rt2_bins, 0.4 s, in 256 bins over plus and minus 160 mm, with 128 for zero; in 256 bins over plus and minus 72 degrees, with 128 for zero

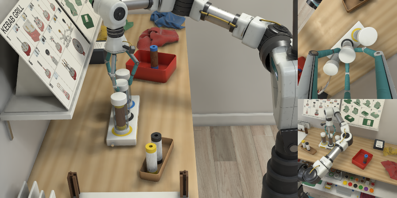R 633 -86 186, 0 0 -100, 95 31 0, 53, tips 0 -33 199, 28 16 200, -29 16 199. Base. Camera 401 1331 1042, 8 -84 -54, -100 -6 -5

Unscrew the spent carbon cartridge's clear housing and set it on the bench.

0 128 128 128 128 128 89 169 128 123 129 133 131 129 122 131 129 128 128 128
